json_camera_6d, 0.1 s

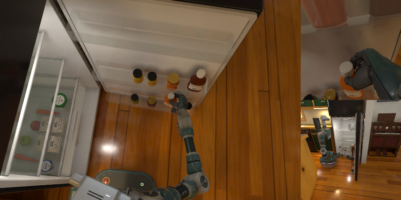R 133 -13 1494, -54 -25 80, 57 -81 13, 30, tips 14 27 124, 21 75 125, 4 69 126, -12 67 122, -28 69 109. Camera 1827, 0 -30 -95
{"arm": {"position": [0.133, -0.013, 1.494], "rotation": [-0.618, -0.527, -0.584, 0.568, -0.812, 0.132], "gripper": 0.030, "thumb": [0.014, 0.027, 0.124], "index": [0.021, 0.075, 0.125], "middle": [0.004, 0.069, 0.126], "ring": [-0.012, 0.067, 0.122], "little": [-0.028, 0.069, 0.109]}}

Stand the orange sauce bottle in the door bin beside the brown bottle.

{"arm": {"position": [0.103, 0.010, 1.451], "rotation": [-0.625, -0.507, -0.594, 0.547, -0.827, 0.130], "gripper": 0.015, "thumb": [0.019, 0.054, 0.115], "index": [0.021, 0.061, 0.122], "middle": [0.005, 0.058, 0.122], "ring": [-0.012, 0.066, 0.122], "little": [-0.027, 0.069, 0.109]}}
